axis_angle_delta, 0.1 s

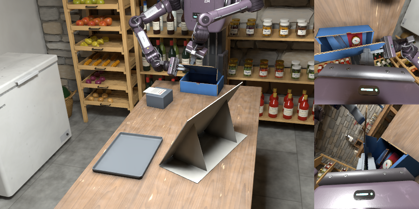R 415 26 973, -9 100 -1, 61 5 -79, 6. L 482 85 1041, -27 -38 -88, 9 -92 37, 0. Base. Camera 2157 847 1694, -77 -47 -45, -49 87 -6

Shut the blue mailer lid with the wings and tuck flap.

right position: -0.1 0.1 0.1; rotation: 0.79 -0.46 0.40 0.7; gripper: 0.0
left position: 0.7 0.2 -2.1; rotation: -0.38 -0.85 0.36 0.3
base: 0.0 0.0 0.0
